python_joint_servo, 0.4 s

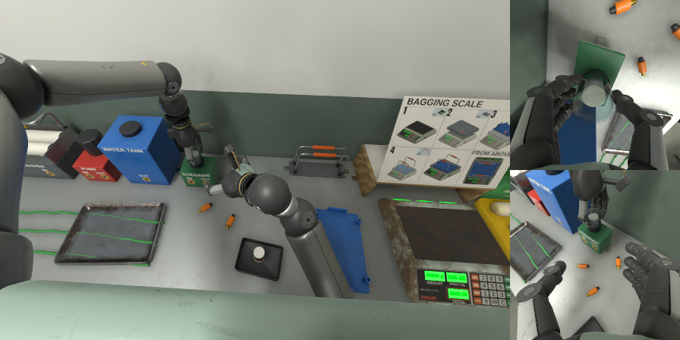R joints 1 -2 -35 130 -28 -79 112, 451 112 1033, 58 54 -62, 68 -73 0, 89, tips 0 -55 145, 23 53 147, 0 52 146, -23 53 147. L joints 99 33 -121 79 -65 12 148, 608 262 931, 0 -1 -100, -98 -18 0, 51, tips 0 33 145, 23 -27 147, 0 -35 146, -23 -27 146. Torso joints 798. Base. Head 3 54. Camera 128 6 1515, 58 3 -81, 5 -100 0
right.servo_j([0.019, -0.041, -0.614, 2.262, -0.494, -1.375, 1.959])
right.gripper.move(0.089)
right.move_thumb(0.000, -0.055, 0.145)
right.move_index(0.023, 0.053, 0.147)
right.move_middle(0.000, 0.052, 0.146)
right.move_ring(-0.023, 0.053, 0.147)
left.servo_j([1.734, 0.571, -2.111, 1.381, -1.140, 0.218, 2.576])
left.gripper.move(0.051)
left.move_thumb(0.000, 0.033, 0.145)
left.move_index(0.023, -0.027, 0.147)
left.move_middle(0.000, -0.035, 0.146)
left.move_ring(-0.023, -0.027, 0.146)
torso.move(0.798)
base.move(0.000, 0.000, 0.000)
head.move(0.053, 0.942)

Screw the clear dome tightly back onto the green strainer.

right.servo_j([0.020, -0.043, -0.613, 2.259, -0.495, -1.374, 1.958])
right.gripper.move(0.091)
right.move_middle(0.000, 0.053, 0.146)
right.move_ring(-0.023, 0.053, 0.146)
left.servo_j([1.762, 0.542, -2.201, 1.371, -1.069, 0.271, 1.985])
left.gripper.move(0.036)
left.move_thumb(0.000, 0.009, 0.138)
left.move_index(0.023, -0.019, 0.145)
left.move_middle(0.000, -0.014, 0.141)
left.move_ring(-0.023, -0.015, 0.143)
